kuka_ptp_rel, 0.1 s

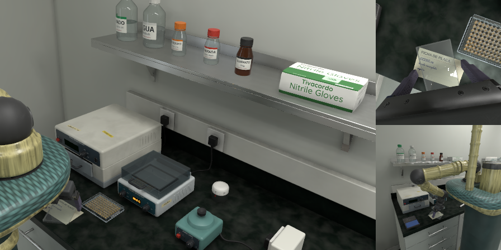R joints -77 93 -29 139 164 66 56, 281 169 934, 26 16 -95, 56 -83 1, 106. Torso joints 984. Camera -287 -762 1796, 71 53 -46, 62 -78 6

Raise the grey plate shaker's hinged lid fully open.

PTP_REL {A1 0.34, A2 -0.84, A3 -0.63, A4 0.85, A5 -0.84, A6 0.22, A7 -0.25}
